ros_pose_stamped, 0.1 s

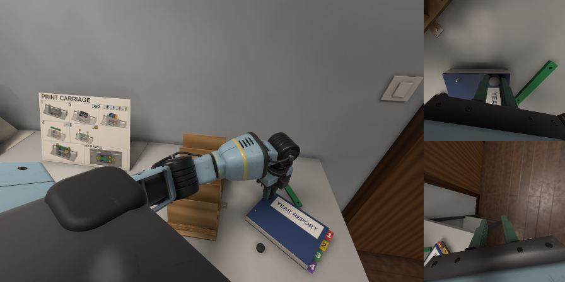R 416 -313 96, 49 -7 -87, -62 -73 -29, 30. L 575 168 49, -2 -1 -100, 95 -32 -1, 24. Base. Head 40 38. Camera 122 55 619, 60 50 -62, 64 -77 0
right_pose: {position: {x: 0.4156, y: -0.3131, z: 0.0961}, orientation: {x: -0.897, y: 0.362, z: -0.248, w: 0.060}}
right_gripper: {position: 0.0303}
left_pose: {position: {x: 0.5746, y: 0.1676, z: 0.0490}, orientation: {x: -0.813, y: -0.582, z: 0.010, w: 0.001}}
left_gripper: {position: 0.0237}
base: {forward: 0.0000, left: 0.0000, turn_left: 0.000}
head: {pan: 0.694, tilt: 0.670}

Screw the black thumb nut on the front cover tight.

right_pose: {position: {x: 0.4155, y: -0.3132, z: 0.0962}, orientation: {x: -0.897, y: 0.362, z: -0.248, w: 0.060}}
left_pose: {position: {x: 0.5751, y: 0.1667, z: 0.0491}, orientation: {x: -0.921, y: -0.389, z: 0.005, w: -0.001}}
left_gripper: {position: 0.0000}
